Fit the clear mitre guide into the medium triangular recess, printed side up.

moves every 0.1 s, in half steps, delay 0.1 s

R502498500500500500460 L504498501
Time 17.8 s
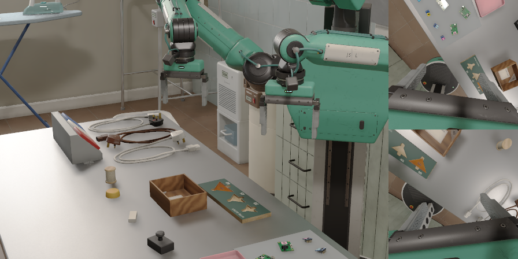C519 R492639712500600500404500528110e485573805 L558632619501600500404501527110e648592632

R498502485500500500460
R489506462500502500460
R480516433500502500461
R473526409500502500500e457490401
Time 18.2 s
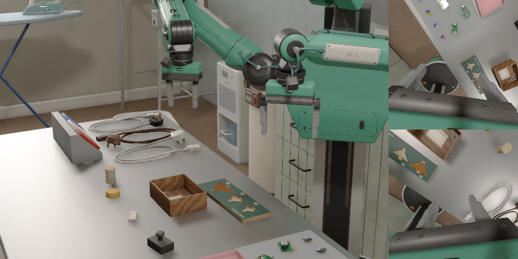C519 R491640707500600500404500529053e483573800 L558632619501600500404501527110e649592632

R469538400500504500500e462488387
R469546400e469492387
R473558409498502501500e473500392
R475572418498504501500e476506397
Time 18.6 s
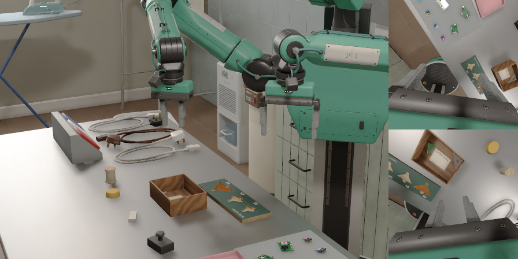C519 R484649685500600501405500531039e475571777 L558632618501600500404501527110e649592632

R480586433e479514404
R484600449498502501500e480522415 L501498502
R491590469496502501500e485524436
R497568487e490520458
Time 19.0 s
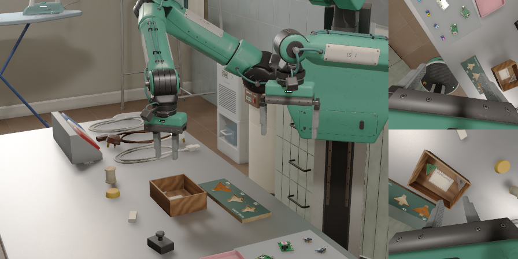C519 R479669672500600501406499533039e471573757 L558632618501600500404501527110e649592632

R502538499
R503514503500500500500
hold
hold
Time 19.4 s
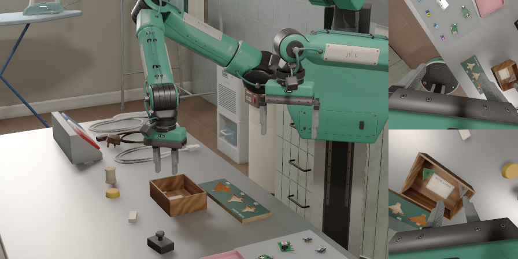C519 R479677671500600500406500533039e469576752 L558632619501600500404501527110e649592632

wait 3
R503496503
hold
R503496503
hold
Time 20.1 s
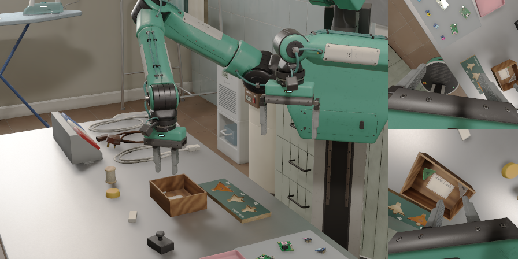C519 R479676671500600500406500533039e469576752 L558632618501600500404501527110e649592632

hold
R501524502498502500500
R501552502
R501570502500502500500
R502570500
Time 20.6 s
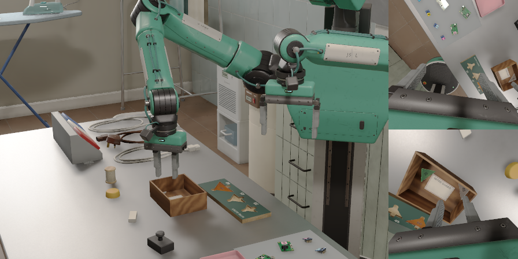C519 R479682671500600500406500534039e468578750 L558632619501600500404501527110e649592632

R502552500
R502532500
R504516501
R503512503
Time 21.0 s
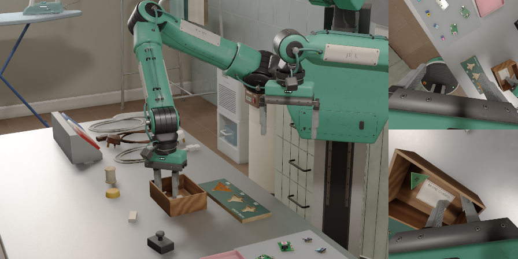C519 R479694671500600500406500534039e467582744 L558632618501600500404501527110e649592632

R504506501
R506502500
R509502498
R511502497
